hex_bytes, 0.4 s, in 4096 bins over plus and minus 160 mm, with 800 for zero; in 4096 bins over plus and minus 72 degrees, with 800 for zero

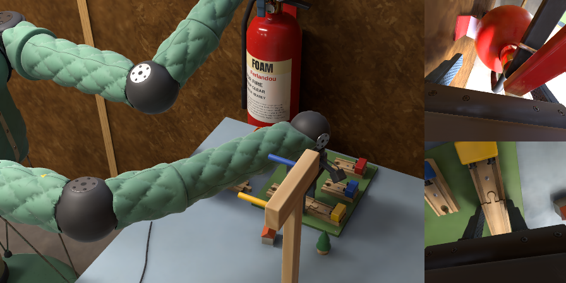R 168 1084 1090, 0 100 0, -54 1 -84, 39. L 108 800 1537, 0 100 0, -34 0 -94, 110. Camera 1109, -3 63 77, 100 4 0

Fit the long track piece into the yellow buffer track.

7FF7F78297F58008007457FC7FF7FE800800800000
